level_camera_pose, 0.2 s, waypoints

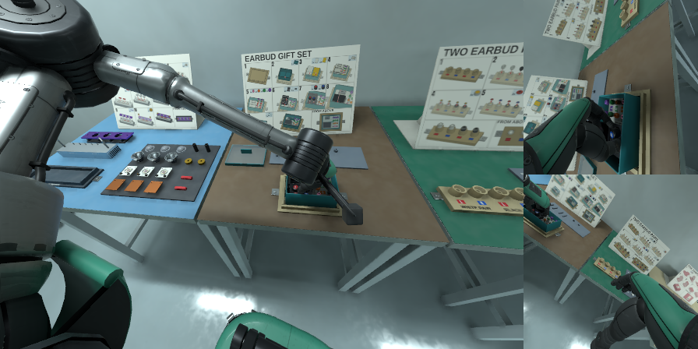R 471 186 -43, 0 100 0, 15 0 99, 96, tips 15 -12 123, 21 106 124, 4 106 125, -13 107 122, -28 104 102. L 91 360 291, -26 93 26, -80 -6 -59, 12, tips 15 -28 125, 15 -66 125, 7 -44 69, -10 -41 61, -22 -40 55. Base. Camera 421, -6 72 69, 100 8 0
R618546239500600500515500599096t500500500i500500500m500500500r500500500l500500500 L523590323474593526420494441012t500500500i500500500m500500500r500500500l500500500 B500500500

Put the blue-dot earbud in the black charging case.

R618547239 L523590323473593526420494441013i500498500m500500501r500501501
